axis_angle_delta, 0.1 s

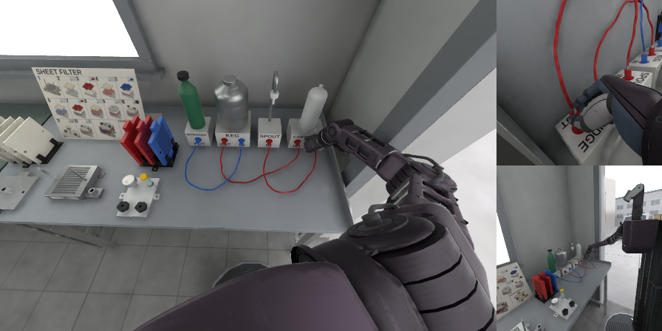R 469 -476 870, 33 -55 -77, 28 83 -47, 9, tips 11 25 104, 17 46 105, 6 48 105, -8 36 47, -18 35 43. Base. Head -22 56. Camera 115 -30 1483, 51 -21 -83, -38 -93 0

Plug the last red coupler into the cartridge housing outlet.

position: 0.5 -0.5 0.1; rotation: -0.46 -0.84 -0.30 0.3; gripper: 0.0; thumb: 0.9 4.4 -2.9; index: -0.2 -2.5 -1.4; middle: -0.3 -2.2 -1.4; ring: 0.0 0.0 0.0; little: 0.0 0.0 0.1
base: 0.0 0.0 0.0
